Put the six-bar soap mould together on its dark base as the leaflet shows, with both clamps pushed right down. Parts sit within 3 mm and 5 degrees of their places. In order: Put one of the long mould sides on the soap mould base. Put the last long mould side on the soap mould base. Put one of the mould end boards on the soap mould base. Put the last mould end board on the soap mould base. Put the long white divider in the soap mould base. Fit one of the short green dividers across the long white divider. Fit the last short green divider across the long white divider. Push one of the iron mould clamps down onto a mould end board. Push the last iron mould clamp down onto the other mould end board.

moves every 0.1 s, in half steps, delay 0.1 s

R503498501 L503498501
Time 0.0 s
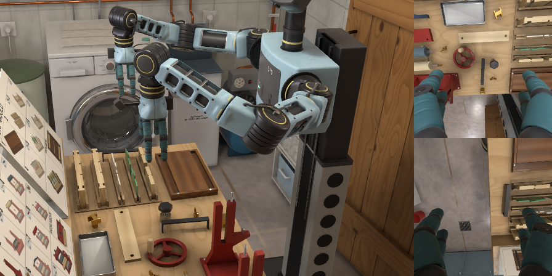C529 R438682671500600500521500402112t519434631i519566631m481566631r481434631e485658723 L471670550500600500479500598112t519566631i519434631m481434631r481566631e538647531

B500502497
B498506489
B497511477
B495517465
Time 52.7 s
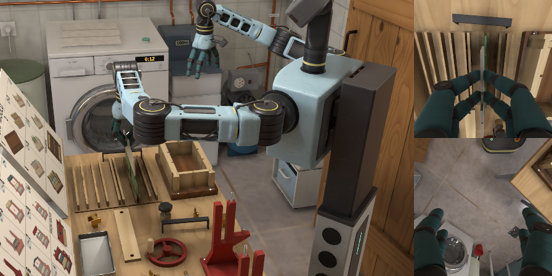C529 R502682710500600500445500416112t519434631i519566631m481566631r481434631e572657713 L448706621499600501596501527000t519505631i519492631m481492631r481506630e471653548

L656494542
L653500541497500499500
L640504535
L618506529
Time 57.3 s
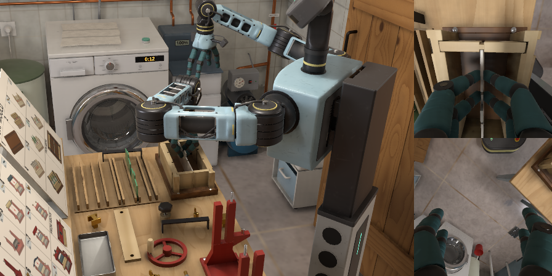C529 R502682710500600500445500416112t519434631i519566631m481566631r481434631e572657713 L487722633496600499596504526000t519505631i519492631m481492631r481506630e471659559

L502502499t500486493i500523487m500523487r500480489
L502500499t500497499i500506498m500506498r500495498
L502498499t500502500i500498500m500498500r500502500
L502494499t500503500i500496500m500496500r500503500
L502472499t500507500i500494500m500493500r500506500e499484498
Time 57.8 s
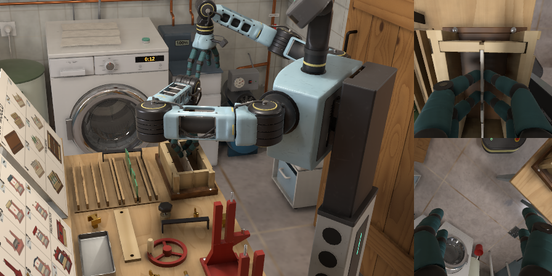C529 R502682710500600500445500416112t519434631i519566631m481566631r481434631e572657713 L487722633496600499596504526000t519507631i519491631m481491631r481507631e471659559

L497444499t500512500i500489500m500489500r500512500e497468497
L479422496t500510500i500493500m500493500r500510500
L452418489t500506500r500506500
L410438485t500501500
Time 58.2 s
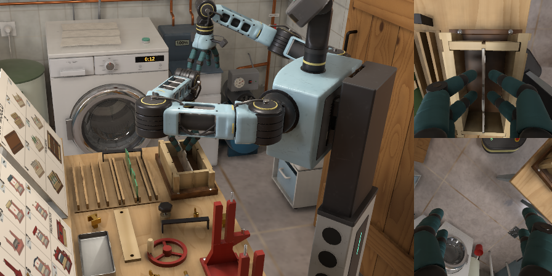C529 R502682710500600500445500416112t519434631i519566631m481566631r481434631e572657713 L486715633496600499596504526019t519517631i519482631m481482631r481516631e471655559

L372468479501500497500
L349494476500498496500
L343508476501498493500
L359524478
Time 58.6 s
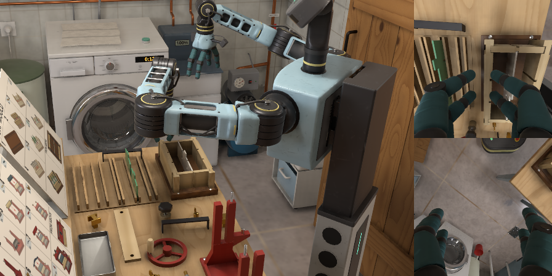C529 R502682710500600500445500416112t519434631i519566631m481566631r481434631e572657713 L467708630498600500596502527021t519518631i519481631m481481631r481518631e471652554

L384540481
L425548486
L459546491
L485532495
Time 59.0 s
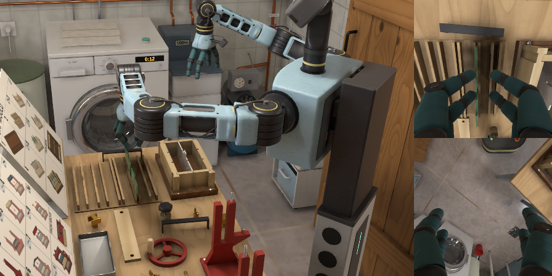C529 R502682710500600500445500416112t519434631i519566631m481566631r481434631e572657713 L445714627501600500596499527021t519518631i519481631m481481631r481518631e471656555

hold
L502506499
hold
hold
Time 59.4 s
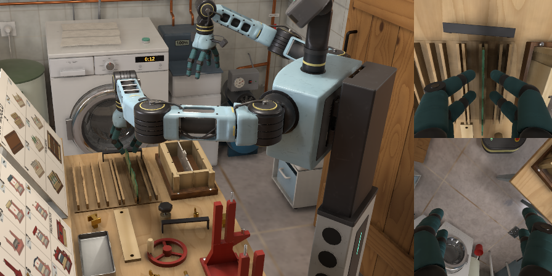C529 R502682710500600500445500416112t519434631i519566631m481566631r481434631e572657713 L444717627500600500596500527021t519518631i519481631m481481631r481518631e471657555

hold
L502514499t500495500i500505500m500505500r500496500
L502530499
L502542499t500495500i500505500m500505500r500496500
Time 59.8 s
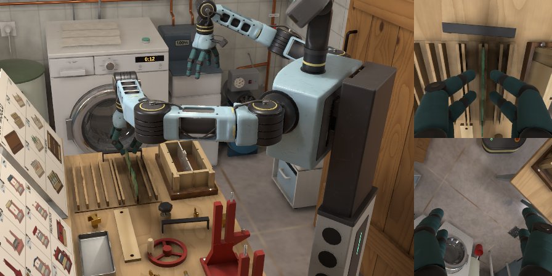C529 R502682710500600500445500416112t519434631i519566631m481566631r481434631e572657713 L444718627500600500596500527017t519516631i519483631m481483631r481517631e471657555

L502544499t500495500i500505500m500505500r500496500
L502536499t500495500i500505500m500505500r500496500
L502524499t500495500i500505500m500505500r500496500
L502512499t500495500i500505500m500505500r500496500
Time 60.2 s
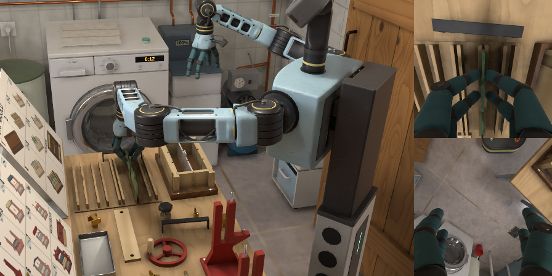C529 R502682710500600500445500416112t519434631i519566631m481566631r481434631e572657713 L444725627500600500596500527005t519510631i519489631m481489631r481512631e471660556

Lt500495500i500505500m500505500r500496500
Lt500500499i500501500m500501500r500496500
Lt500500499r500495500
Lt500497499i500503499m500503499r500499500
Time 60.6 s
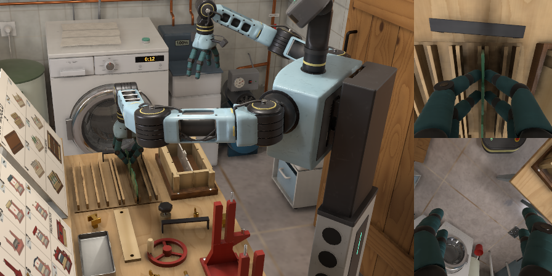C529 R502682710500600500445500416112t519434631i519566631m481566631r481434631e572657713 L444726627500600500596500527002t519508632i519491632m481491632r481509631e471661556

L502496499t500488496i500516493m500516493r500488494
L504472498t500481490i500528484m500528484r500476485
L506442498t500476486i500534477m500534477r500469478
L519404494
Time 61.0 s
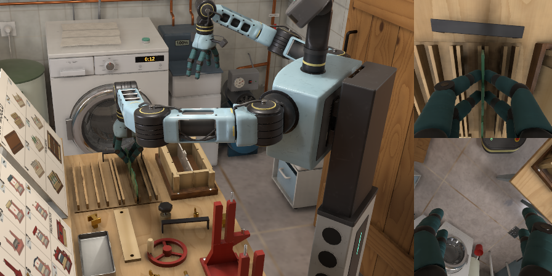C529 R502682710500600500445500416112t519434631i519566631m481566631r481434631e572657713 L444724627500600500596500527000t519506631i519492631m481493631r481507630e471660556

L543380489
L583390481500494500500
L614418472500482500500t500478487e503462455
L618454471499452498500
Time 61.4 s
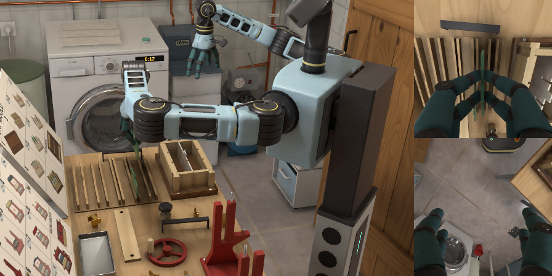C529 R502682710500600500445500416112t519434631i519566631m481566631r481434631e572657713 L453707625499600501596501529000t519506631i519492631m481493631r481507630e471654551

L602478475499422498500
L583494481498402496500
L574498485497394497500
L569500484497392497500
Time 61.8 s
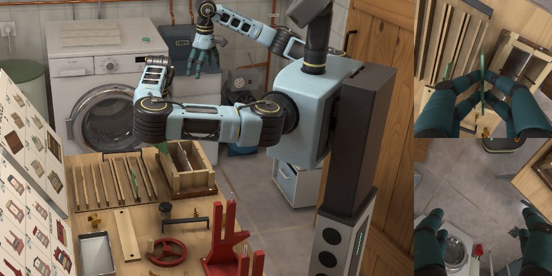C529 R502682710500600500445500416112t519434631i519566631m481566631r481434631e572657713 L471703621499600500569501573000t519506631i519493631m481493631r481507630e472650544

L567502485497392499500
L567504483499392498500
L565506484499394498500
L567508483499404498500e501496502
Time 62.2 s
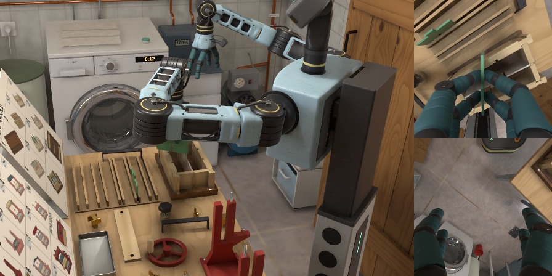C529 R502682710500600500445500416112t519434631i519566631m481566631r481434631e572657713 L481703619499600499520501598000t519506631i519493631m481493631r481507630e472650543

L563512485497420499500e500494504
L551518488499448498500
L536522492499472498500
hold
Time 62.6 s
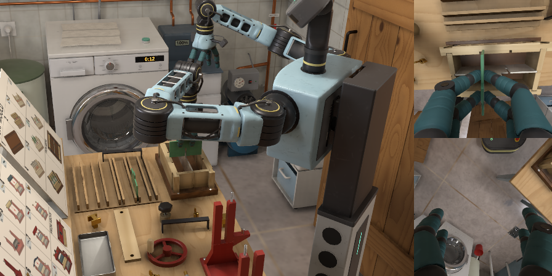C529 R502682710500600500445500416112t519434631i519566631m481566631r481434631e572657713 L490705616500600498476501597000t519506631i519493631m481493631r481507630e472650543

L507508497500496500500
L504502498
L502500499500500500500
hold
hold
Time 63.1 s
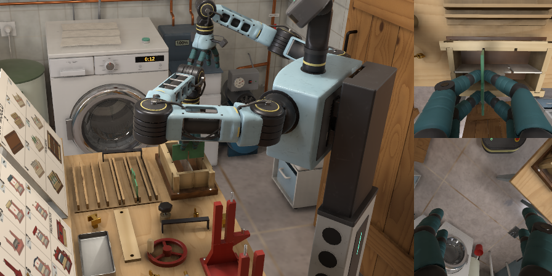C529 R502682710500600500445500416112t519434631i519566631m481566631r481434631e572657713 L492707616500600498473502596000t519506631i519492631m481493631r481507630e472651543

L502502499
L501506497498504501500
L501510497
L501510497
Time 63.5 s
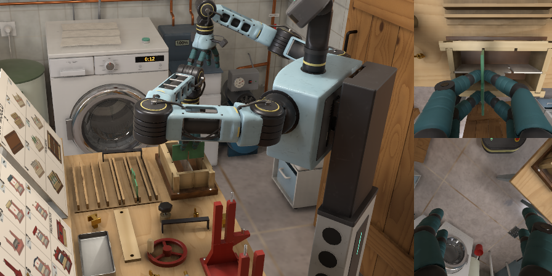C529 R502682710500600500445500416112t519434631i519566631m481566631r481434631e572657713 L492708616500600498474502597000t519506631i519492631m481493631r481507630e472651543

L502512499
L502512499
L502514499
L502514499
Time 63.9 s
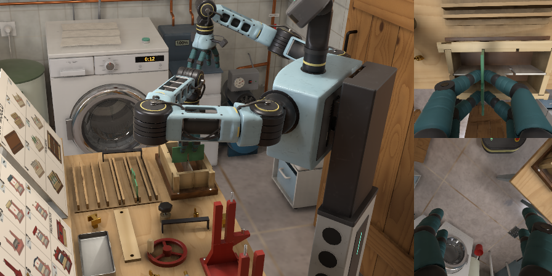C529 R502682710500600500445500416112t519434631i519566631m481566631r481434631e572657713 L492710616500600497475503597000t519506631i519492631m481493631r481507630e472652544

L502514499
L502514499
L501512497
L501512497
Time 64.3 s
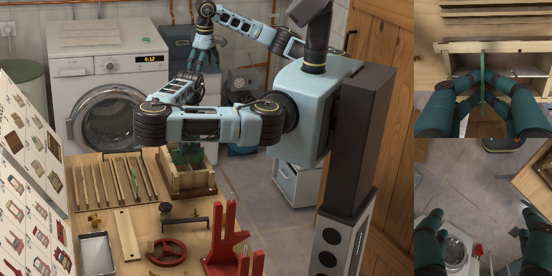C529 R502682710500600500445500416112t519434631i519566631m481566631r481434631e572657713 L492713616500600497475503597000t519506631i519492631m481493631r481507630e472653544

L501512497
L502514499
L502514499
L502514499
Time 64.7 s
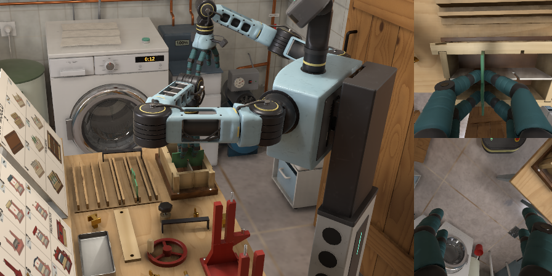C529 R502682710500600500445500416112t519434631i519566631m481566631r481434631e572657713 L492715616500600497475503597000t519506631i519492631m481493631r481507630e472654544

L502514499t500479488i500533476
L502514499
L502514499
L502512499
